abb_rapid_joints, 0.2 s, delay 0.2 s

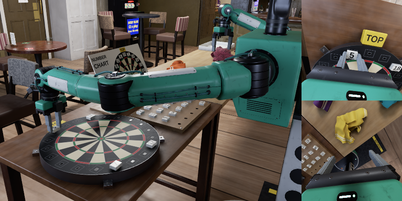R joints 104 91 -78 121 -76 112 -118, 393 -481 259, -1 0 -100, -48 -88 0, 110. L joints 83 42 -86 55 86 -86 12, 755 447 46, 0 0 -100, 0 -100 0, 33. Torso joints 576. Base. Camera -64 1085 545, 47 -80 -37, -86 -52 2
T_ROB_R: MoveAbsJ [103.9,90.8,-77.6,121.2,-76.0,112.0,-118.3], vmax, fine, tool0;
T_ROB_R: g_MoveTo 110.0;
T_ROB_L: MoveAbsJ [83.4,42.5,-86.0,54.6,86.4,-86.3,12.3], vmax, fine, tool0;
T_ROB_L: g_MoveTo 33.0;
Set_torso [575.9];
Set_base [0.0,0.0,0.0];

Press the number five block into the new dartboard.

T_ROB_R: MoveAbsJ [103.8,90.7,-77.6,121.1,-76.0,112.0,-118.2], vmax, fine, tool0;
T_ROB_L: MoveAbsJ [82.3,42.1,-86.0,53.9,86.0,-85.2,12.0], vmax, fine, tool0;
T_ROB_L: g_MoveTo 23.3;
Set_base [0.0,0.1,0.0];
